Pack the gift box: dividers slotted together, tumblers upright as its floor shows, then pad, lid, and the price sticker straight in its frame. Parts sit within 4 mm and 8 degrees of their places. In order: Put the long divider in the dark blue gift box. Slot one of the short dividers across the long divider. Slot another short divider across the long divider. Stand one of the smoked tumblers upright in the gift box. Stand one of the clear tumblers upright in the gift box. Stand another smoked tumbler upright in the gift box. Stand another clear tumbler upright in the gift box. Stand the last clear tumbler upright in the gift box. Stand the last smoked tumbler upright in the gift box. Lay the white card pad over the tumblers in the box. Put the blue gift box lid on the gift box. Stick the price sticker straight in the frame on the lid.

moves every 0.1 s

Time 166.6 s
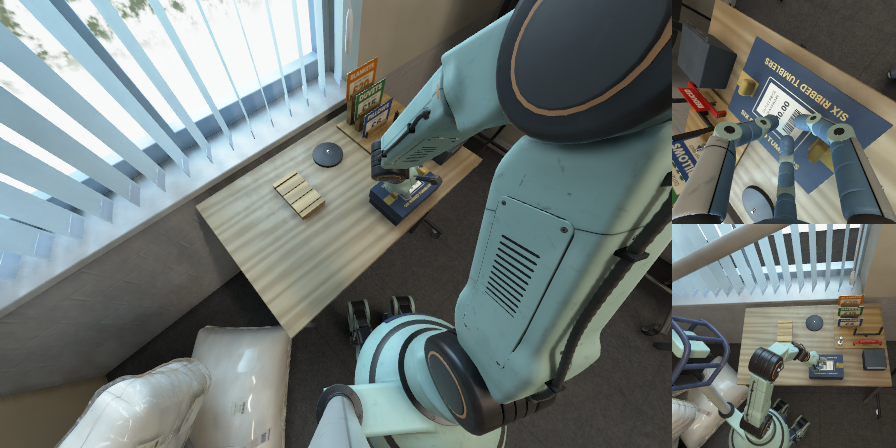C565 R551641351542583537438556445023t500484646i516514648m483514649e539515285

Ri498495498m502494498
Ri498496498m502494498
hold
R500498500t500494500i505502499m496502499
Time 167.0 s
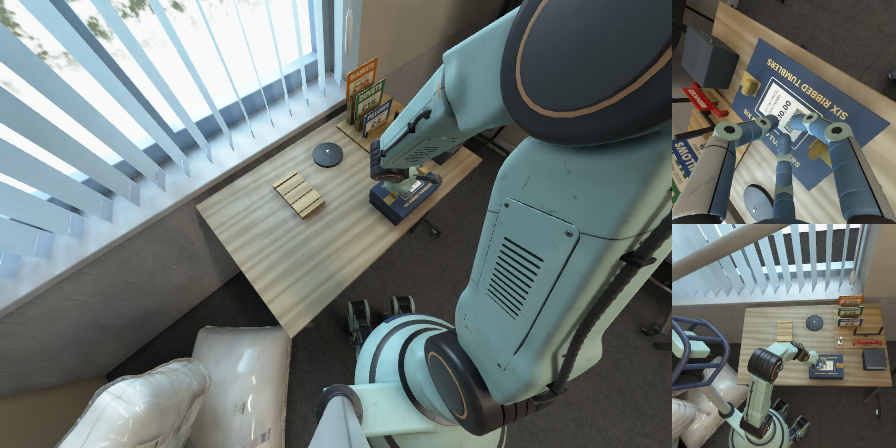C565 R551641351542583537438556445017t500484646i514509647m485508647e539515285

R500490500t500482500i515508500m485509500
R500481499t500471500i525514500m475514500
R498474492501500499500t500466500i532518500m469518500
R494471484502500498500t500463500i535520500m466520500
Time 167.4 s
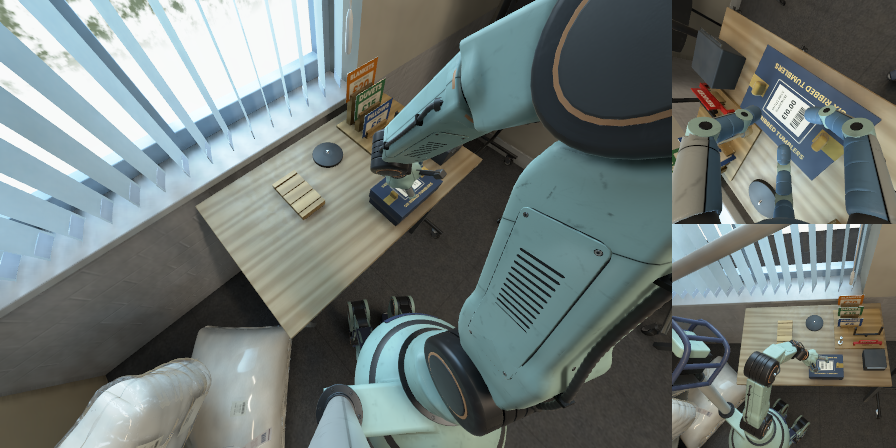C565 R550633350542582538438557445068t500457647i535521647m464520647e541511278

R491475474502500497500t500472500i528516500m473516500
R489481468503500496500i517510499m483510499
R490485469503500496500t500491499
R491488474502500497500
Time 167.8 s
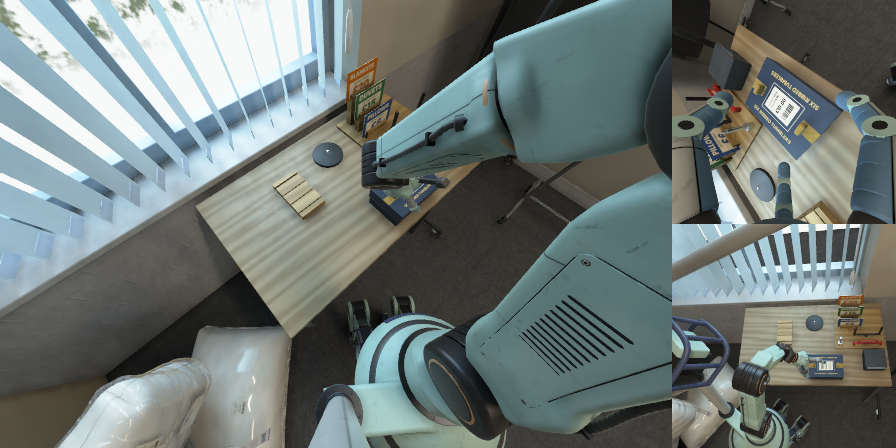C565 R546624338546578542441562448127t500429647i562536647m438536647e543506266

R494492482501500498500
R497496491501500498500t500499500
R499499497t500501500
Rt500501500
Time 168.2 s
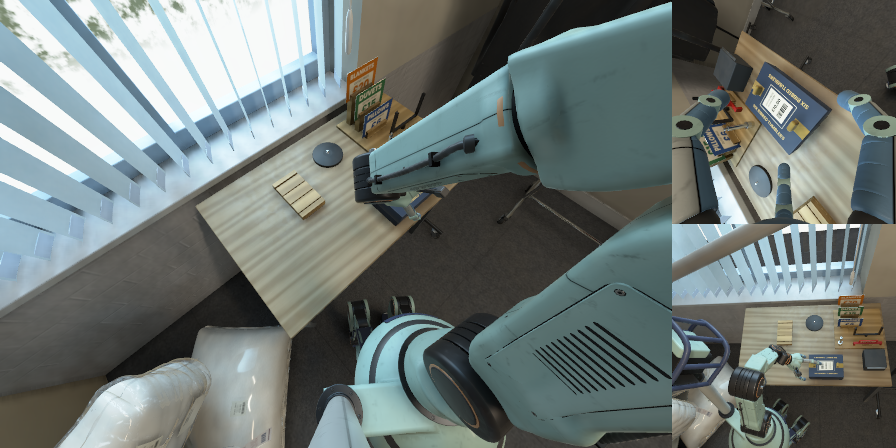C565 R544621332548576543443565449130t500426647i563537646m437536647e544505262

hold
hold
hold
R499506510
R499512520
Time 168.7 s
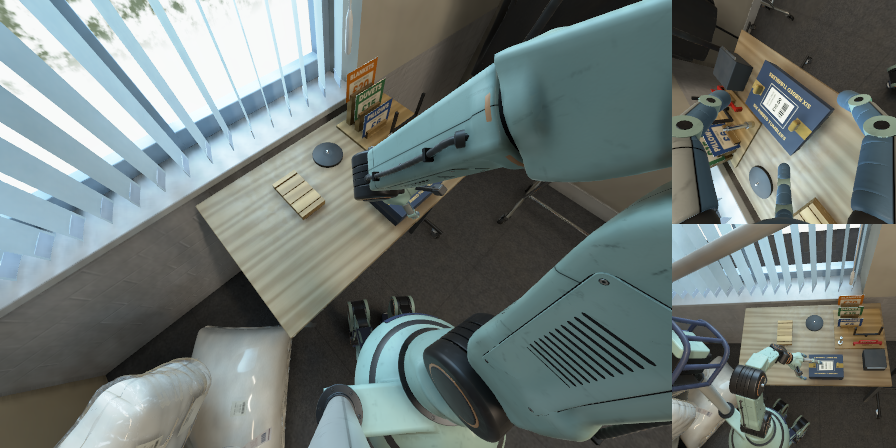C565 R544623335548576543443565449129t500427647i563537646m437536647e543505264

R498517529
R497519534
R497521534500500501500
R497521529
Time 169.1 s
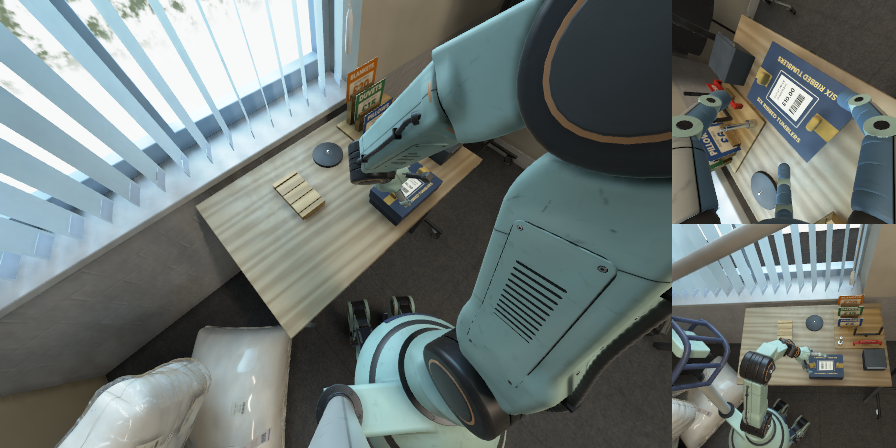C565 R543632349548577542443564449129t500427646i563537646m437536647e537511278

R497520520
R496518513
R496515507
R497511503
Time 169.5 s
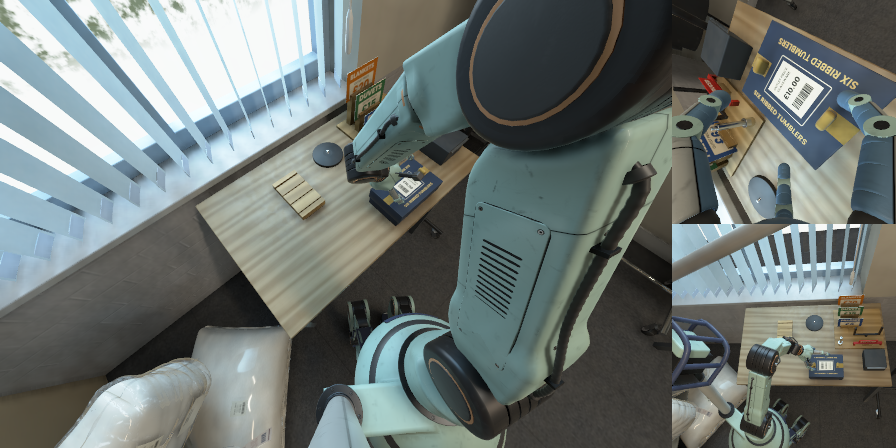C565 R542639354548577542443564449129t500427646i563537646m437536647e533517287

hold
hold
R500500500
hold
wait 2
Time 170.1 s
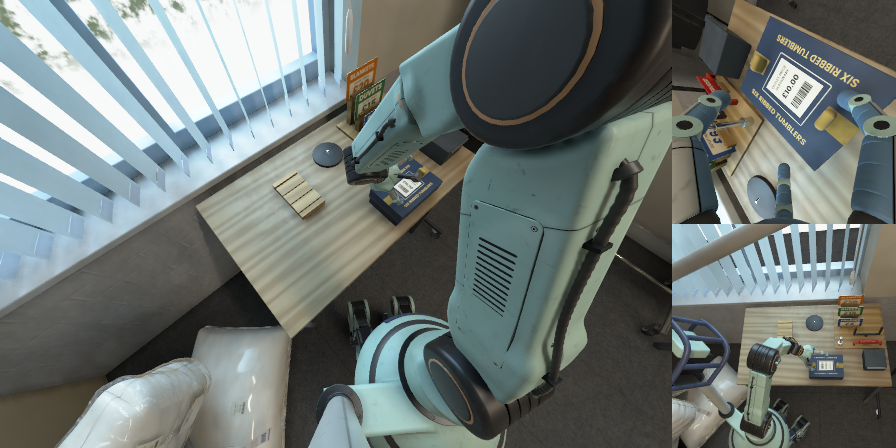C565 R541640354548577543443564449129t500427646i563537646m437536647e533518288

R498500503
R497500505500500499500
R496500506
R496500505
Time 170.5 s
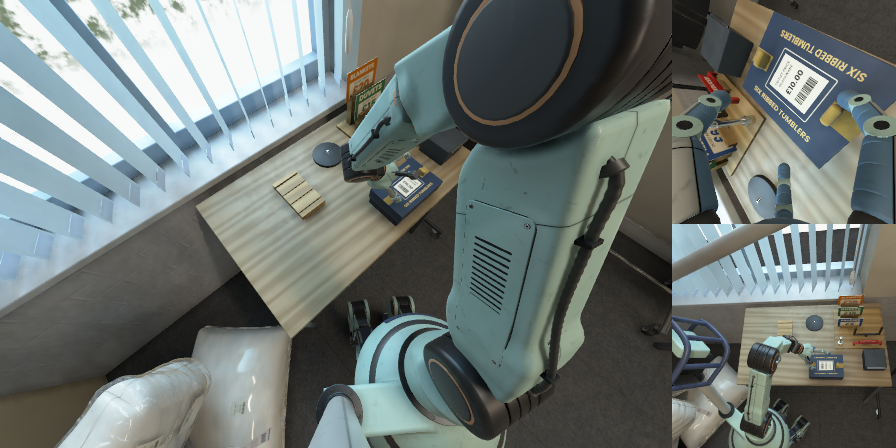C565 R540640357548576543443565449130t500427646i563537646m437536647e532519289

R497500503
R498500503
R498500502
R498500502
